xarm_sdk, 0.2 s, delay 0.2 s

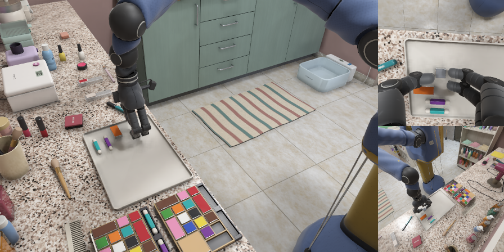R 578 -725 34, 0 0 -100, 26 97 0, 26, tips 0 -25 159, 15 23 160, -15 23 161. Base. Camera 967 -55 667, -53 -56 -64, -73 68 0
arm.set_servo_cartesian([578.0, -724.7, 34.2, -179.8, 0.0, 165.1])
arm.set_gripper_position(143)
arm.move_thumb(0.0, -24.9, 158.8)
arm.move_index(15.2, 23.3, 160.3)
arm.move_middle(-15.2, 23.2, 160.5)
base.move(0.0, 0.0, 0.0)

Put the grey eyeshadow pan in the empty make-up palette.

arm.set_servo_cartesian([578.9, -726.0, 15.8, -179.8, -0.1, 165.7])
arm.set_gripper_position(114)
arm.move_thumb(0.0, -20.9, 158.8)
arm.move_index(15.2, 19.3, 160.3)
arm.move_middle(-15.2, 18.2, 160.5)
base.move(0.0, 0.1, 0.0)
